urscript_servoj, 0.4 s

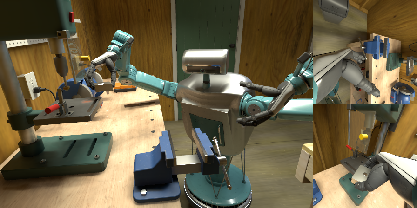R joints 142 29 -64 75 -110 90 -104, 698 -152 246, 32 44 -84, 91 -40 13, 54, tips 16 15 125, 21 84 126, 4 84 125. L joints 30 98 39 111 -45 75 -57, 490 274 197, 23 -97 -9, -49 -20 85, 96, tips 15 12 123, 21 -106 124, 4 -106 126. Torso joints 45. Camera 1079 463 431, -68 -64 -37, -66 74 -6
servoj([2.4734, 0.5131, -1.1234, 1.3133, -1.9265, 1.5792, -1.8151]) # right
rq_move(111) # right
set_thumb([0.016, 0.015, 0.125]) # right
set_index([0.021, 0.084, 0.126]) # right
set_middle([0.004, 0.084, 0.125]) # right
servoj([0.5255, 1.7072, 0.6758, 1.9423, -0.7807, 1.3005, -0.9996]) # left
rq_move(0) # left
set_thumb([0.015, 0.012, 0.123]) # left
set_index([0.021, -0.106, 0.124]) # left
set_middle([0.004, -0.106, 0.126]) # left
set_torso([0.045])

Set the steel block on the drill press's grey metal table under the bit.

servoj([2.4558, 0.4602, -1.1164, 0.9947, -1.9157, 1.4533, -2.0439]) # right
rq_move(152) # right
set_thumb([0.019, 0.045, 0.118]) # right
set_index([0.021, 0.065, 0.123]) # right
set_middle([0.004, 0.074, 0.123]) # right
servoj([0.5264, 1.7061, 0.6759, 1.9423, -0.7811, 1.3018, -0.9996]) # left
set_index([0.022, -0.106, 0.124]) # left
